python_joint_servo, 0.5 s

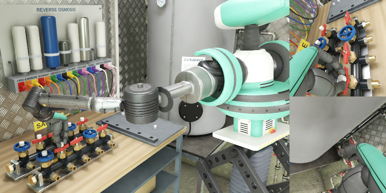R joints 75 122 -16 138 110 -94 56, 264 -355 400, -1 0 -100, 88 -48 -1, 96, tips 15 -12 123, 21 106 124, 4 106 125, -13 107 122, -28 104 102. L joints 119 101 -113 65 124 -82 -84, 332 643 129, 0 0 -100, -71 71 0, 9, tips 15 -31 125, 24 -56 126, 6 -56 126, -10 -43 56, -22 -42 51. Torso joints 247. Base. Camera -539 911 597, 76 -56 -32, -59 -81 1
right.servo_j([1.314, 2.129, -0.287, 2.410, 1.920, -1.646, 0.973])
right.gripper.move(0.096)
right.move_thumb(0.015, -0.012, 0.123)
right.move_index(0.021, 0.106, 0.124)
right.move_middle(0.004, 0.106, 0.125)
right.move_ring(-0.013, 0.107, 0.122)
right.move_little(-0.028, 0.104, 0.102)
left.servo_j([2.082, 1.768, -1.980, 1.126, 2.159, -1.431, -1.473])
left.gripper.move(0.009)
left.move_thumb(0.015, -0.031, 0.125)
left.move_index(0.024, -0.056, 0.126)
left.move_middle(0.006, -0.056, 0.126)
left.move_ring(-0.010, -0.043, 0.056)
left.move_little(-0.022, -0.042, 0.051)
torso.move(0.247)
base.move(0.000, 0.000, 0.000)

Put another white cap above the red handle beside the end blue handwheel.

right.servo_j([1.310, 2.127, -0.283, 2.410, 1.920, -1.646, 0.975])
left.servo_j([2.077, 1.765, -1.993, 1.121, 2.171, -1.420, -1.485])
left.gripper.move(0.000)
left.move_thumb(0.015, -0.044, 0.121)
left.move_index(0.022, -0.051, 0.124)
left.move_middle(0.006, -0.050, 0.123)
left.move_little(-0.021, -0.041, 0.051)
